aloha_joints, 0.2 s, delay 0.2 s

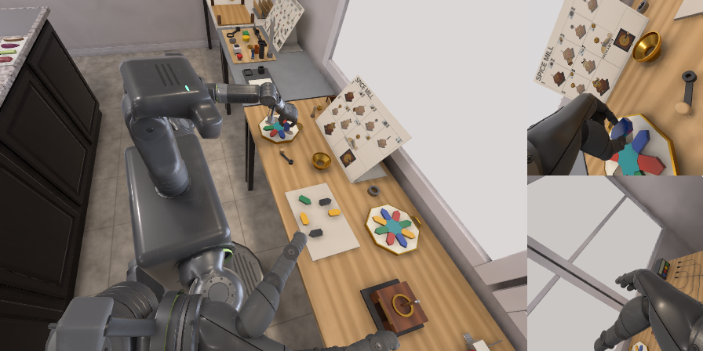R joints 82 131 21 144 110 -82 153, 141 -295 1437, 97 26 3, 26 -97 -2, 96, tips 15 -12 123, 21 106 124, 4 106 125, -13 107 122, -28 104 102. L joints 41 68 -42 97 59 -54 -4, 513 423 916, 12 26 -96, -91 42 0, 11, tips 16 -29 124, 15 -65 125, 7 -45 62, -10 -43 56, -22 -42 51. Torso joints 321. Base. Camera 41 -303 1695, 27 51 -82, 92 -38 6
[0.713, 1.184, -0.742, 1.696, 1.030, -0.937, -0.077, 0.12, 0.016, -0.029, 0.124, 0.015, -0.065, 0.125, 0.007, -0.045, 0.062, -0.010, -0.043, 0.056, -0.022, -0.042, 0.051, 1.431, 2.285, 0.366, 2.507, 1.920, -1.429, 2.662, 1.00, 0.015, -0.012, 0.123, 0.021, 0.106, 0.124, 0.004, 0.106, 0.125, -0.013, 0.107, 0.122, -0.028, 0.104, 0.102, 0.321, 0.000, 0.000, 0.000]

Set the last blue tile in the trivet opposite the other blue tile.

[0.675, 1.194, -0.716, 1.454, 1.033, -0.847, -0.084, 0.00, 0.017, -0.041, 0.121, 0.017, -0.053, 0.122, 0.007, -0.045, 0.062, -0.010, -0.044, 0.056, -0.021, -0.041, 0.052, 1.430, 2.285, 0.366, 2.507, 1.920, -1.429, 2.662, 1.00, 0.015, -0.012, 0.123, 0.021, 0.106, 0.124, 0.004, 0.106, 0.125, -0.013, 0.107, 0.122, -0.028, 0.104, 0.102, 0.321, 0.000, 0.000, 0.000]
